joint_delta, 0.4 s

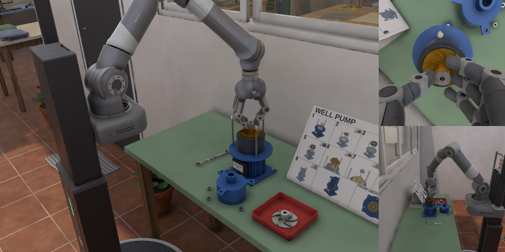R joints -13 38 -50 110 22 58 136, 515 -231 232, 1 0 -100, -88 48 -1, 22, tips 0 -23 176, 30 14 177, 0 23 178, -30 16 177. Torso joints 839. Camera -329 -1245 891, 44 78 -45, 85 -53 -8

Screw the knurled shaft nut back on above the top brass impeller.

R525483535502476483394505t500497500i500504500m500503500r500504500
